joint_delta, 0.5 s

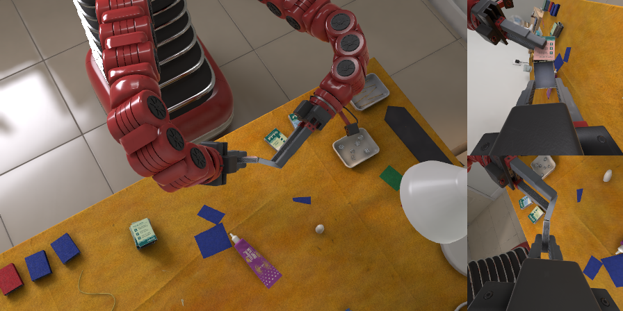R joints -24 31 21 1 32 -38 -61, 678 -60 131, -10 60 -80, 75 -48 -45, 12. L joints -1 16 11 13 88 -29 -144, 716 12 117, 30 -91 -28, -46 12 -88, 38. Torso joints 562. Camera 1007 -290 1114, -32 21 -92, 51 86 2

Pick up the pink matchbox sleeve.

R499500501500500500499497 L502497500505502501509498
